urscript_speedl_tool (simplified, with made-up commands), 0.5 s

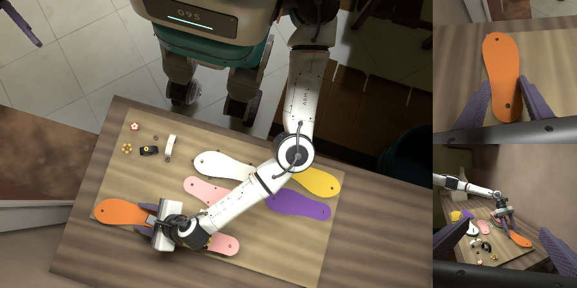R -469 735 313, 65 17 -74, -76 10 -65, 128. L -230 1027 -45, -66 74 12, 18 0 98, 53. Base. Camera 1072, -1 99 16, 100 1 0

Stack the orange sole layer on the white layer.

right: speedl(in_tool([0.000, 0.000, 0.000, 0.00, 0.00, 0.00]), a=5)
right: rq_move(0)
left: speedl(in_tool([-0.004, 0.055, -0.183, -0.03, -0.01, 0.04]), a=5)
left: rq_move(170)
set_base([0.000, 0.000, 0.000])
